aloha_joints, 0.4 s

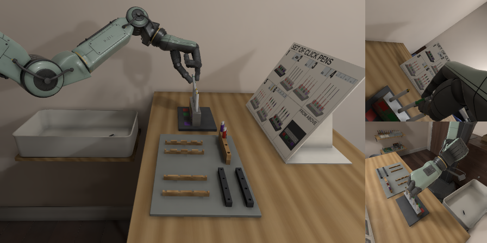R joints -33 39 79 -41 -76 22, 773 273 974, 29 -32 -90, 95 2 30, 0, tips 20 44 148, 22 68 150, 8 54 76, -14 52 67. Torso joints 604. Camera 544 -578 1225, 20 88 -43, 98 -21 3
[-0.570, 0.673, 1.384, -0.718, -1.335, 0.390, 0.00, 0.020, 0.044, 0.148, 0.022, 0.068, 0.150, 0.008, 0.054, 0.076, -0.014, 0.052, 0.067, 0.604]

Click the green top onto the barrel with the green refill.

[-0.523, 0.788, 1.263, -0.573, -1.453, 0.321, 0.00, 0.021, 0.051, 0.146, 0.023, 0.060, 0.148, 0.008, 0.054, 0.076, -0.014, 0.052, 0.067, 0.604]
